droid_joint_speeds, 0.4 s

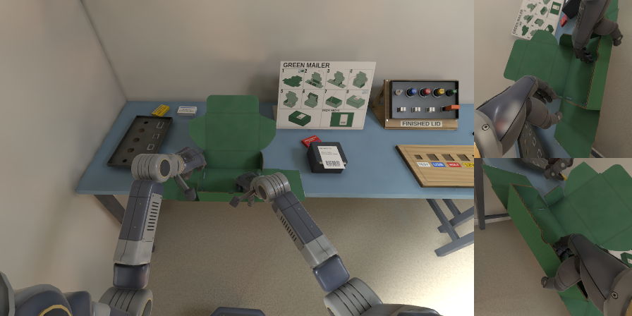R joints 3 22 -35 76 12 -55 0, 525 3 816, 3 1 -100, 86 51 3, 60, tips 15 9 124, 21 85 125, 4 84 125, -13 85 122, -28 87 109. L joints 17 16 -17 97 17 -69 -43, 544 182 916, 27 20 -94, -77 63 -9, 29, tips 15 -24 124, 21 -69 125, 4 -69 125, -12 -70 121, -28 -72 109. Torso joints 644. Base. Camera 107 5 1503, 66 4 -75, 6 -100 0

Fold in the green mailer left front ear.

[0.00, 0.00, 0.00, 0.00, 0.00, 0.00, 0.00, 0.35, 0.000, 0.000, 0.000, 0.000, 0.000, 0.000, 0.000, 0.000, 0.000, 0.000, 0.000, 0.000, 0.000, 0.000, 0.000, 0.09, -0.03, -0.07, -0.08, 0.27, 0.26, -0.82, 0.69, 0.000, 0.000, 0.000, 0.000, -0.003, 0.000, 0.000, 0.000, 0.000, 0.000, 0.000, 0.000, 0.000, 0.000, 0.000, 0.000, 0.000, 0.000, 0.000]
